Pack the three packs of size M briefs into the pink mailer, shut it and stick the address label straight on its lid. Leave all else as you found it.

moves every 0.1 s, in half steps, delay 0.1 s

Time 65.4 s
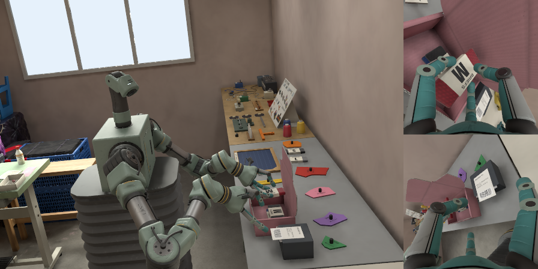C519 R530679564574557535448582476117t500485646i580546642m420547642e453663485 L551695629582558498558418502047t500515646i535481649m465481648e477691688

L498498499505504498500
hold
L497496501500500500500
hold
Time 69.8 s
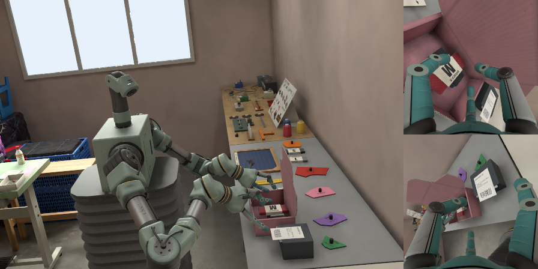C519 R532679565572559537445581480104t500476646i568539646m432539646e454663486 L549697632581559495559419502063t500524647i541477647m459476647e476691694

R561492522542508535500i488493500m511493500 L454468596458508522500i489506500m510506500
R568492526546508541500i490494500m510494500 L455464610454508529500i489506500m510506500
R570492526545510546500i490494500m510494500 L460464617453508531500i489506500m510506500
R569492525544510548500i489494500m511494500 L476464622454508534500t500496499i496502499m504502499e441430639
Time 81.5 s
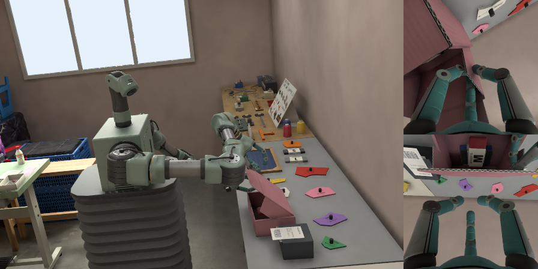C519 R538668627554584500541474587029t500477646i520511647m480511647e508636560 L541701656595531501499501600001t500511645i505496644m494496644e455693718

R474524510
R486510501502500501500
hold
hold
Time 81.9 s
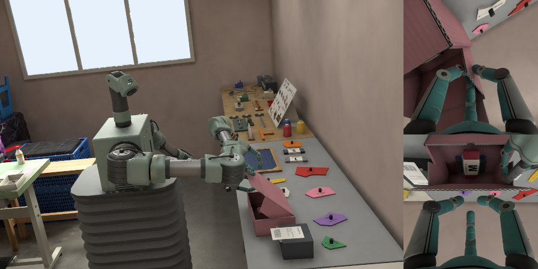C519 R535671629553585500542473587029t500477646i520511647m480511647e508637561 L541701656595531501499501600001t500511645i505496644m494496644e454693718

hold
Lt500496499i496503498m504503498
Lt500501500i499500500m501500500
Lt500502500i501499500m499499500
Lt500503500i503499500m498499500
Lt500503500i504498500m497499500
Lt500508500i509495501m492496500
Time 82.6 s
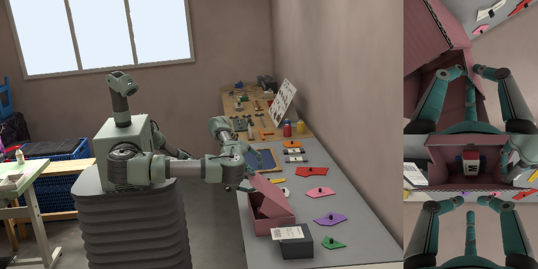C519 R535671629553585500542473587029t500477646i520511647m480511647e508637561 L542702657595531501499501600006t500513646i507495644m491494645e455693718

Lt500508501i512494502m489494501
Ri501500500 Lm490495501
Lm494497501
Lt500502500
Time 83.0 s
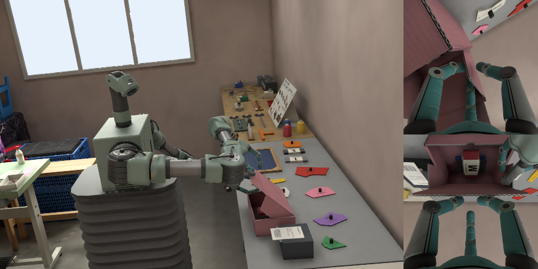C519 R535671629553585500542473587029t500477646i519511647m480511647e508637561 L542702657595531501498500600027t500521646i518489646m482489646e455693718

L485492498
L464486498e489500508
L441478504e476502514
L425474511e465502522
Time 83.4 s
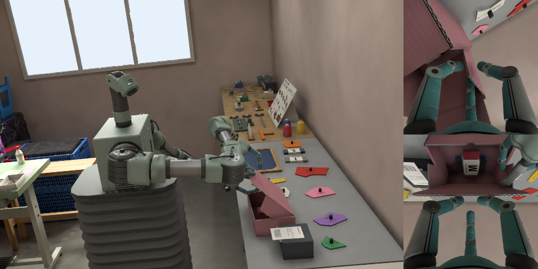C519 R535671629553585500542473587029t500477646i520511647m480511647e508637561 L538700657595531501498500600029t500523646i519488646m480489646e453693719

L432474535502500501500
L459478569503502502500
L504480587507506504500
L554478580511512509500
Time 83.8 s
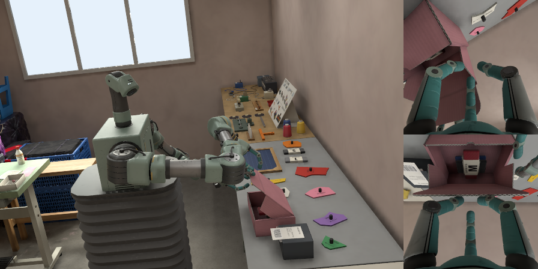C519 R535671629553585500542473587029t500477646i520512647m480511647e508637561 L529697665595532501499499600029t500523646i519488646m480489646e446687730

R492506498e498514499 L591472558516518513500
R480518496501500498500e497520496 L612466537518522517500
R467530493500498496500e496528500 L618464515520526518500
R460540494 L618464495522528519500
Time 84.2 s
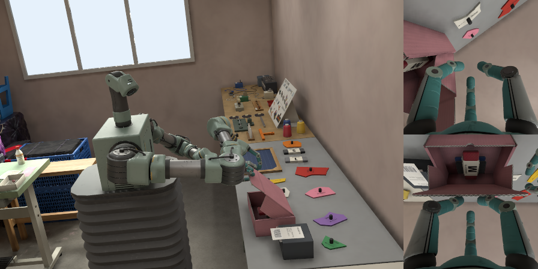C519 R533673629554584501542473587029t500477646i520512647m480511647e507639560 L544693675592540494510490599030t500523646i519488646m480489646e456671738

R459544495500500496500 L616468473523532520500
R461546496501500494500 L612472455522536522500
R464548498499500493500 L605476439523538520500
R467550498e491544504 L598482427523540520500
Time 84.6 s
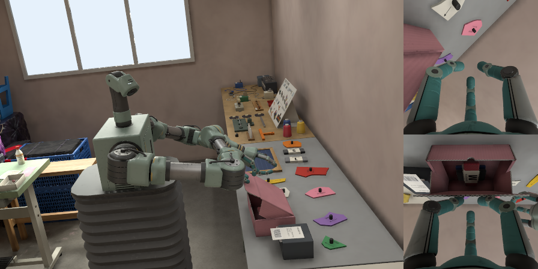C519 R527681629557582501540471587029t500477646i520512647m480511647e507644560 L565689670584552483531480593030t500523646i519488646m480489646e473660732

R469548499498500495500i501499500e490546506 L587490413524540518500
R471546498500500496500 L579498404524540518500
R478536499500500496500 L566504395525540516500
R485522498t500500501 L553510388523542515500
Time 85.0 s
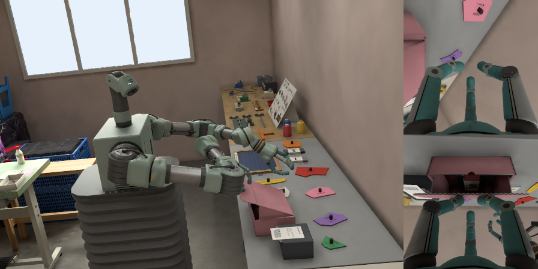C519 R522690629559581500539471587029t500477646i520511647m480511647e505650561 L580688655572564473555472579030t500523646i519488646m480489646e490651718

R492510498501500498500i500501500 L540518383523544513500
L527524382521546512500
L513530382521548512500
Rt500499500 L501534384518550512500
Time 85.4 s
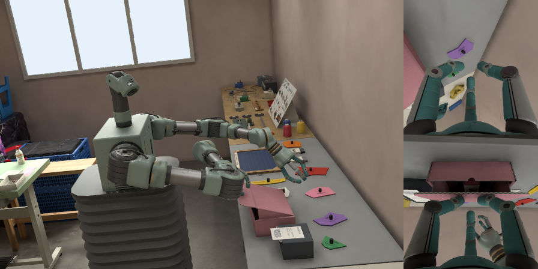C519 R521692628560580501539470587029t500478647i520512647m480511647e505651561 L588692634557574465576469557030t500523646i519488646m480489646e501647699

L492534395516550511500
Ri500499500 L486528414511542509500
Rt500498500 L486518442508532507500
R496496500 L490510469
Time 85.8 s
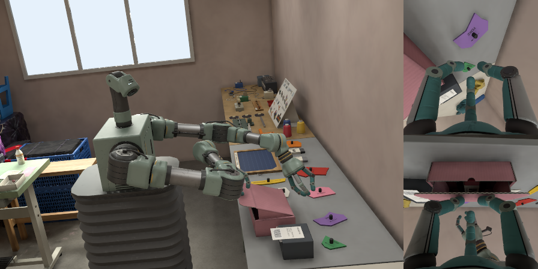C519 R521692628560580501539470587029t500478646i520512647m480511647e505651561 L587699617541581458590470531030t500523646i519488646m480489646e505647682

L493502487502508501500
hold
hold
Rt500499501
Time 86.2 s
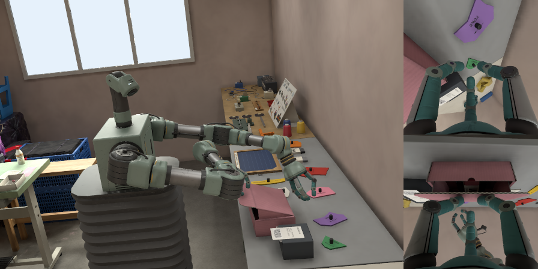C519 R521692628560580501539470587029t500477647i520511647m480511647e505651561 L586700614538582456592471526030t500523646i519488646m480489646e505648680

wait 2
L492514502t500509500i508496500m492495500
L489528503t500517500i516491500m485491500
L485542503498502499500t500523500i521488500m479488500
R497500501 L483540502t500517500
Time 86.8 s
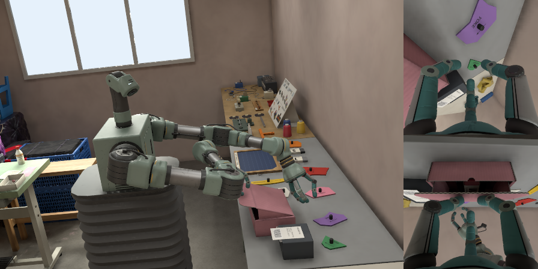C519 R521692628560580501539470587029t500477647i520511647m480511647e505651561 L585704614538581456592471525059t500538647i532481647m468481646e504650680

R492516502499500497500 L480530503
R488536505500500496500 L480518503m496498500
R484552505499500493500t500499500 L484508500
R484558505500500491500e474568502
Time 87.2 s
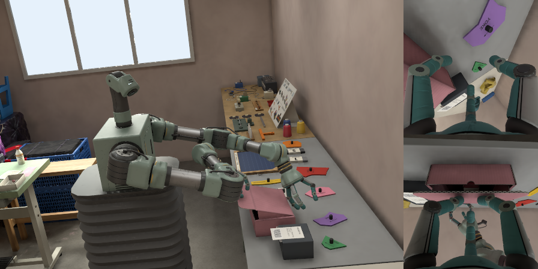C519 R520697629562579500539469587030t500476647i520511647m480511647e503656562 L582709615538581455592471525079t500547647i541476646m459476646e503654683

R485558503500500491500
R488558500501500489500 L496498500
R493550501502500485500
R497544498501500482500
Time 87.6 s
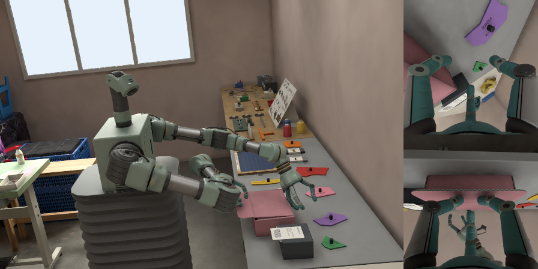C519 R519708630567575501537467587030t500476647i520511647m480511647e499666563 L582709615538581455592471525079t500547647i541476646m459476646e503654683

R503536499500500479500
R507534499500500479500t500499500
R509526500502500485500
R507516499501500489500t500499501
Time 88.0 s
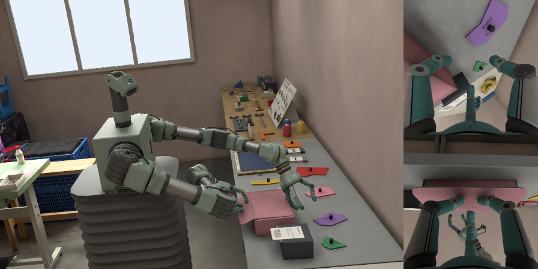C519 R520713630575566500532463587028t500477646i519511646m480511647e496672563 L582709615538581455592471525079t500547647i541476646m459476646e503654683

R500496500i501500501
R492478498
R489450499i502500501
R494426499t500498501
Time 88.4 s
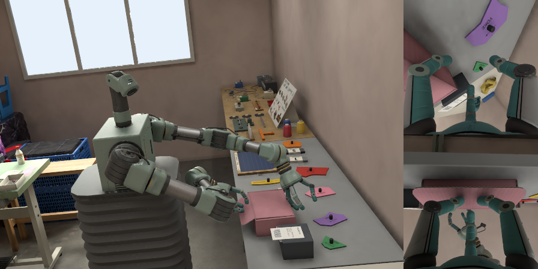C519 R519710630576565501532462587029t500477647i520511647m480511647e495673563 L582709615538581455592471525079t500547647i541477646m459476646e503654683

R497408498i501500500e519468506
R494400499e540424515
R477406501501498498500t500500499e559366530 Li501499501
R456418501i499500500e562324546
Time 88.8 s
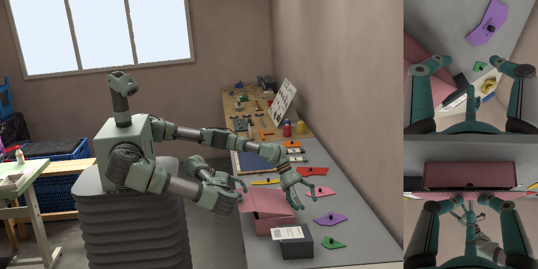C519 R518695630576565502531461587030t500476647i520511647m480511647e501662565 L582709615538581455592471525079t500547647i541476646m459476646e503654683

R440446501t500501500e542334560 L496496500
R436470496e520366564 Li500499500
R450488495497502501500e508412548
R471494495e501454528
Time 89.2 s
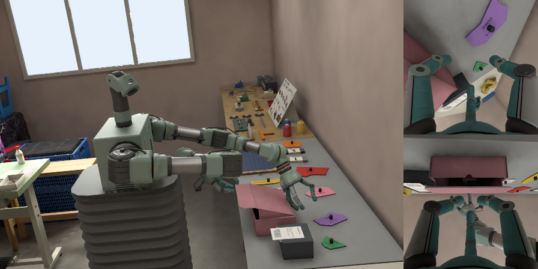C519 R509688630577564502530461587029t500477647i520511647m480511647e506634577 L582709615538581455592471525080t500548647i542476647m459476646e503654683

Re500484509
hold
hold
hold
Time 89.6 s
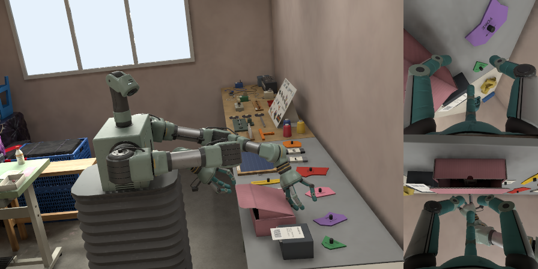C519 R508688629577564501531462587029t500477647i520511647m480511647e506631579 L582709615538581455592471525080t500548647i542476647m459476646e503654683

hold
Li500500499
hold
R494498499
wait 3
R490516492501500507500e501524482
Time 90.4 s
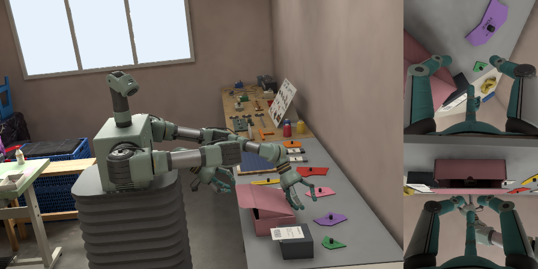C519 R508688629577564501531462587029t500477647i520511647m480511647e506631579 L582709615538581455592471525079t500548647i541476646m459476646e503654683

R485538485501500514500e501540469
R482558479501500519500e502544464 Li501499501
R483564477502500522500e500554454
R485564478502500522500e498566446
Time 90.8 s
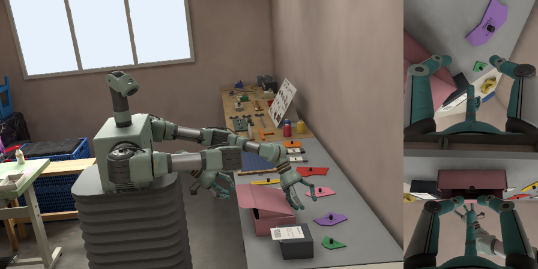C519 R505697627570571501535465587029t500477647i520511647m480511647e507636575 L582709615538581455592471525080t500548647i542476647m459476646e503654683

R492556482500500521500e494576442
R505540487e494560449
R517522494501500507500e494544458
R527510497e494534462 Li499500500
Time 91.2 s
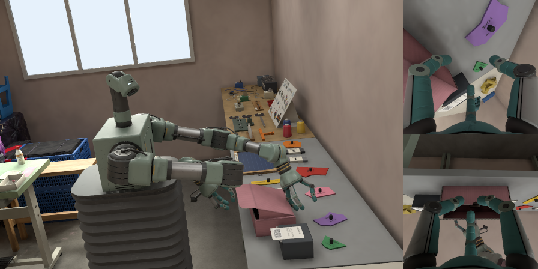C519 R506706624563578501538468587029t500477647i520511647m480511647e506646567 L582709615538581455592471525080t500548647i542476647m459476646e503654683

R532506500
R535506499
R539510499m497502501
R545512498m493505502 Li501496499
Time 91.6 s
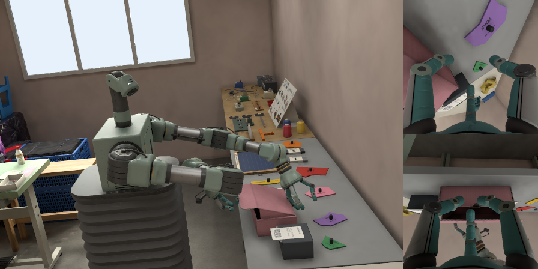C519 R511707624563578501538468587023t500477647i520511647m488506644e505650562 L582709615538581455592470525077t500548647i540482647m459476646e503654683

R547514499m490507504 L495500497500498500500i502493499
R548514499m487508505e489534471 Li504492499
R548512499m486509505e489534475 Li505490500
R544514499m487509504 L494502499i504490500
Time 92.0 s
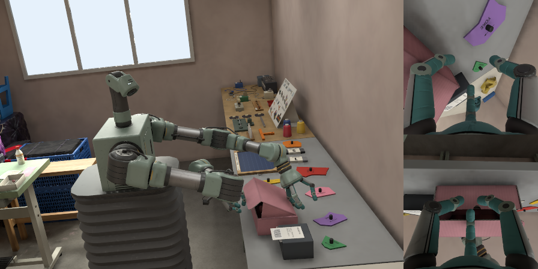C519 R519710625563578501538468587027t500477647i520511647m483509646e503655558 L582708615538581456592470524078t500548647i540480646m459476646e503653683

R538514498m489508503 Li503490500
R526516498 Li503490500
R514514499 Li503490500
R504510500m496502501 Li504490500
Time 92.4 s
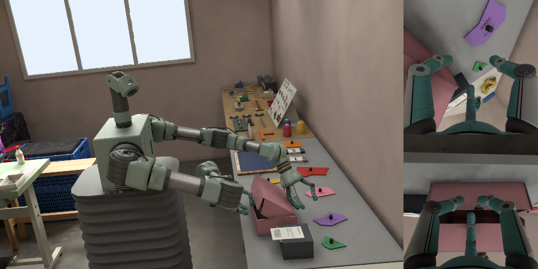C519 R524713624563578501538468587033t500477647i520511647m475515648e502658556 L582708615538581456592470524079t500548647i541477647m459476646e503653683

R500506500m498501501
Rm500499501
Rm502499500
Rm503498499
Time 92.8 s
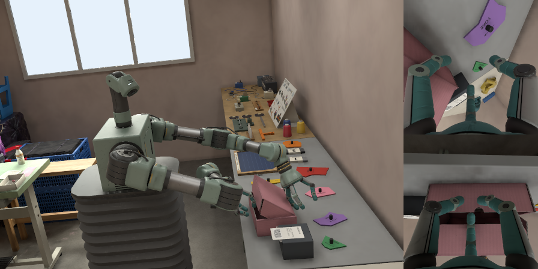C519 R524714624563578501538468587033t500477647i520511647m475515649e502659556 L582708615538581456592470524080t500548647i542475647m459476646e503653683

Rm503498499 Li503494499
Rm503497499
Rm503497499 L494498499i503495499
Rm503497499 L496476500
Rm503498499 L496450500
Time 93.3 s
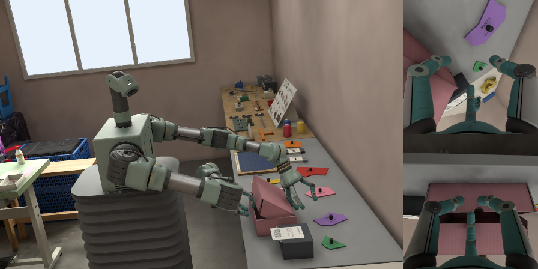C519 R525714624563578501538468587031t500477647i520511647m478513647e502659556 L582708615538581456592470525080t500548647i542474646m459476646e503653683

L487416507i502497500e509454525
Rm503498499 L473400515i499503500
L448402531i498505500
Rm503498499 L425416540i498505500
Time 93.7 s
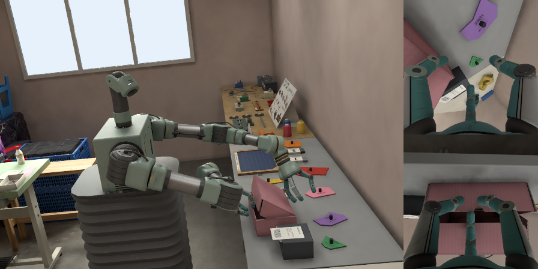C519 R525714624563577501538468587030t500477647i520511647m479512647e502659556 L579695616539581456592470525082t500548647i544472646m459476646e503645691

L406444541
L398474530
L412508518
L433528506
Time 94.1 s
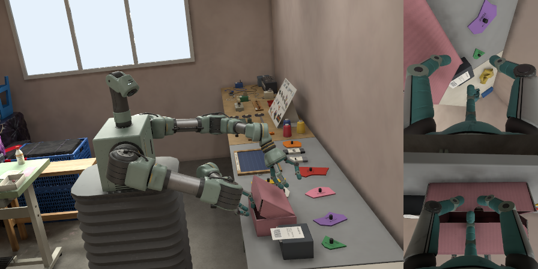C519 R524714625563577501538468587029t500477647i520511647m480511647e502659556 L564686623539581456592470526080t500548647i542475646m459476646e499642707

Rm503499499 L454538500
L467536498
Rm502499499 L474530497
R496498500 L479530497i500499501
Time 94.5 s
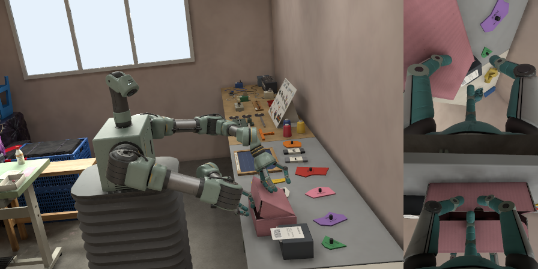C519 R525714624563578501538468587029t500477647i520511647m481511646e502659556 L556692624539581456592470525079t500548647i541477646m459476646e496645710

R487494499m501500499 L481528496
R473486499 L484528496i501496501
R460478498 L486532497i502494501
R448468499 L489534496i503493501
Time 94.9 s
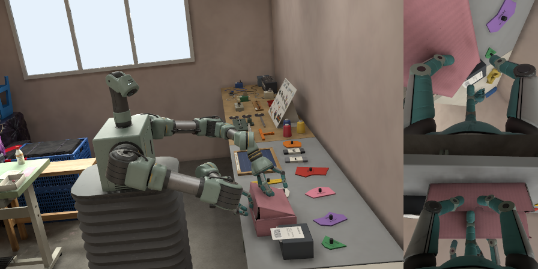C519 R522713625563578501538468587028t500477647i520511647m481511646e502658557 L554697624538581456592470525077t500548647i540480646m459476646e495648710

R446464498m499501501 L490528497
R451464498m498501501 L490524497i503493500
R464472498 L494518499i504494500
R478484499 L497516498
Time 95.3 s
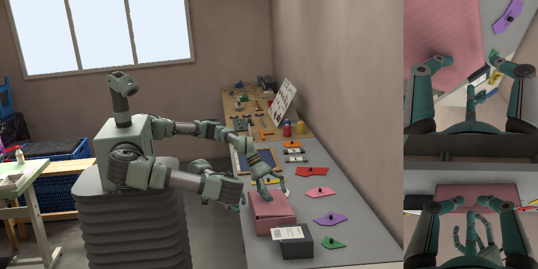C519 R514708624563578501538468587029t500477647i520511647m481511646e504654560 L552702623538581456592470525078t500548647i539477647m459476646e494651710

L497512498i505494500
Li506495501
R497496498
Li506495501
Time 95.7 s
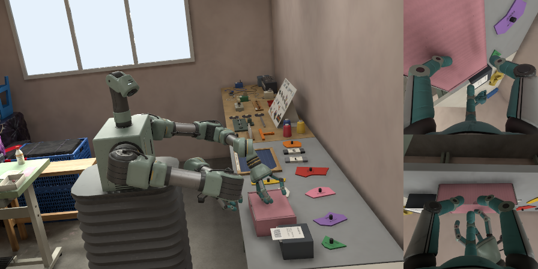C519 R512707624563578501538468587029t500477647i520511647m480512646e504653561 L552703623538581456592470525079t500548647i540476646m459476646e494652710

L498502499
Li507495500
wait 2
Li508496500
R497484498498500499500t500503499i496498499m502499500 L498490499
R496462495497498498500t500511496i487493494m511493495 L498470499
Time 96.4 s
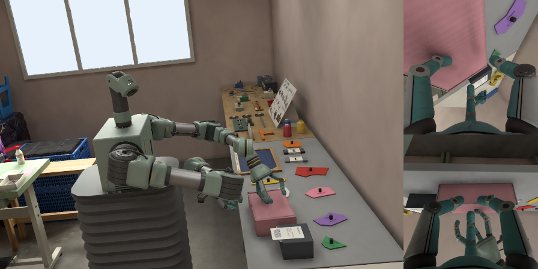C519 R512706624563578501538468587029t500477647i520511647m480512646e504653561 L552703623538581456592470525079t500548647i540476646m459476646e494652710

R508444486485486494500t500503499i496498498m503498499 L496446507498500499500i508496500
R529436468467464486500t500510496i488493494m511493494 L495426522i500501500
R549440449449442481500t500496502i505503503m496502503e505466438 L491418545497498498500i496503500
R560446437438430479500e497486411 L486420566495498497500i494504500
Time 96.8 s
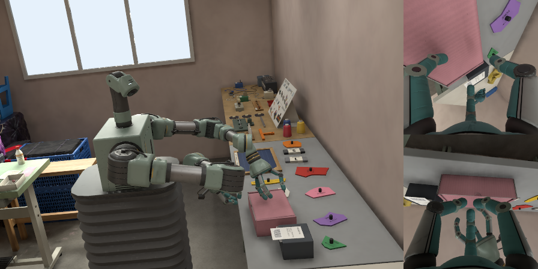C519 R515698621567575500525478594009t500486644i510506643m488506643e507643558 L552694626539581455592470526084t500548647i547473647m459476646e494646714

R561456427434426479500m494504504e490490394 L482424582495498497500
R560464421431426480500 L481426588496500495500
R553476413429430476500 L480426590496498495500
R544490408427432475500 L480426590496498495500
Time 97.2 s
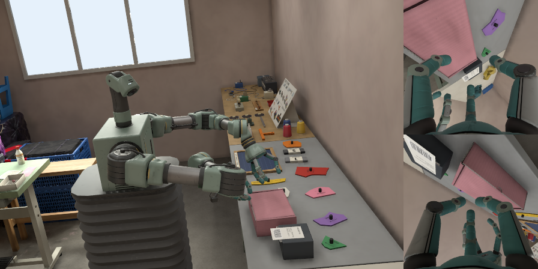C519 R527690609575567503481516597022t500480647i516510646m483510647e505640539 L549681640541578453591469528080t500548647i542476647m459476646e485639728

R531508403426440473500 L480426590495498497500
R517524404425448470500 L480426590495500497500
R504538411425456470500 L482434582495500497500
R493546418426464468500 L485446565496500495500
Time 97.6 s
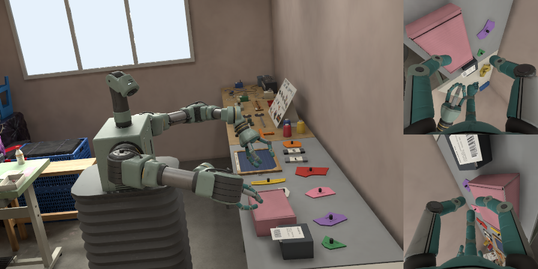C519 R533692592584555504457560568023t500480647i516510646m483510647e500639525 L546669656543576451590468530080t500548647i542476647m459476646e474633740

R485552425426470468500e476550468 L489462544
R477560430425474470500e466578467 L494478524
R475558438432478474500e456588464 L497488510
R475550450443482480500e457576467
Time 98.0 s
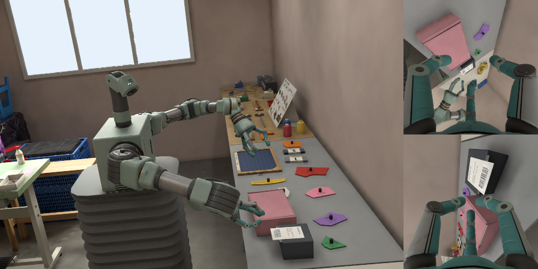C519 R531701579592539500462589526023t500480647i516510646m483510647e494650518 L545663664545574450589467530080t500548647i542476647m459476646e470631743

R480534466458488486500e465556476
R487518482475492491500e477534485
R495506493489496496500e487516490
R497502498e496504495
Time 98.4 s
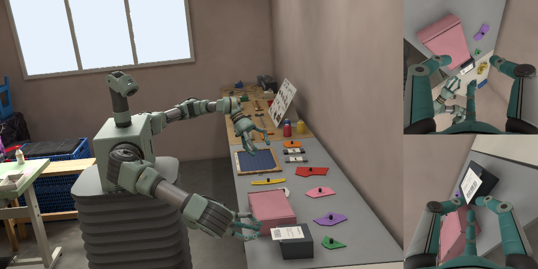C519 R528707574595531498469595501023t500480647i516510647m483510647e489658514 L545662664545574450589467530080t500548647i542476647m459476646e470631743

hold
hold
hold
R508508498500502500500
R521520496500504500500
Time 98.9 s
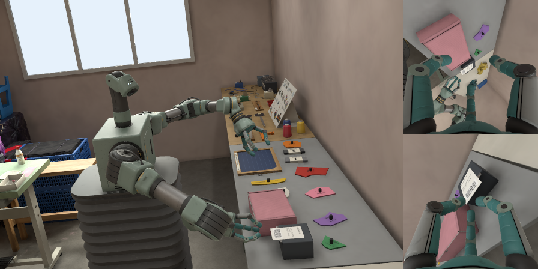C519 R528708574595531498469595500023t500480647i516510647m483510647e489658514 L545663664545574450589467530080t500548647i542476647m459476646e470631743

R531528494e506502510
R535528494501504498500e502506505
R535520494e503500506
R534510496502502501500e508490507
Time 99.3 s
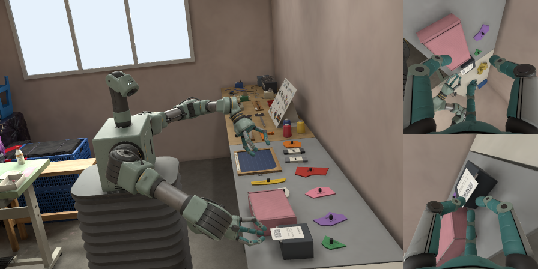C519 R534713573595530496470595501023t500480647i516510647m483510647e489660516 L545663664545574450589467530080t500548647i542476647m459476646e470631743

R531502497e514480508
R529498498
R520498497
R513496498
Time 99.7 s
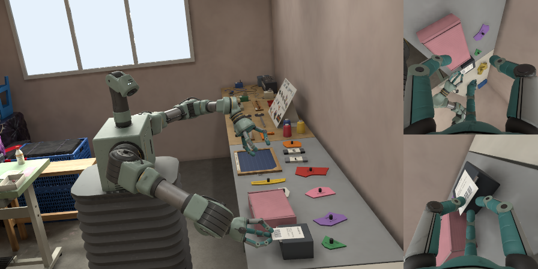C519 R539714572595531496469595502023t500480647i516510647m483510647e491657517 L545663664545574450589467530080t500548647i542476647m459476646e470631743

hold
hold
hold
hold
hold
